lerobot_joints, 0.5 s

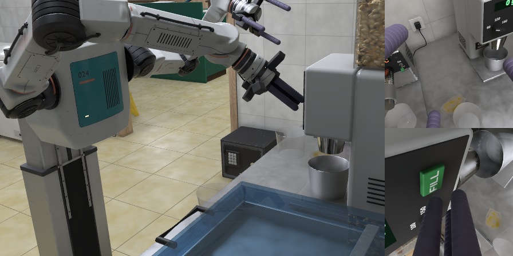R joints 127 15 62 96 68 46 -74, 712 121 276, 66 37 -65, -16 -78 -61, 13. L joints 140 111 81 132 72 70 -6, 512 430 418, 91 -25 -33, -25 -97 4, 116. Torso joints 730. Camera 1138 -919 620, -55 76 -34, 82 57 -7
{"right_j1.pos": 127.0, "right_j2.pos": 14.5, "right_j3.pos": 61.7, "right_j4.pos": 95.6, "right_j5.pos": 67.5, "right_j6.pos": 45.5, "right_j7.pos": -73.7, "right_grip.pos": 11, "left_j1.pos": 140.2, "left_j2.pos": 110.9, "left_j3.pos": 80.5, "left_j4.pos": 131.7, "left_j5.pos": 72.1, "left_j6.pos": 69.7, "left_j7.pos": -6.3, "left_grip.pos": 100, "t1.pos": 730.4}

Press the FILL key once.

{"right_j1.pos": 125.6, "right_j2.pos": 14.0, "right_j3.pos": 61.7, "right_j4.pos": 92.4, "right_j5.pos": 69.3, "right_j6.pos": 44.7, "right_j7.pos": -76.6, "right_grip.pos": 11, "left_j1.pos": 140.2, "left_j2.pos": 110.9, "left_j3.pos": 80.5, "left_j4.pos": 131.6, "left_j5.pos": 72.1, "left_j6.pos": 69.7, "left_j7.pos": -6.3, "left_grip.pos": 100, "t1.pos": 730.4}
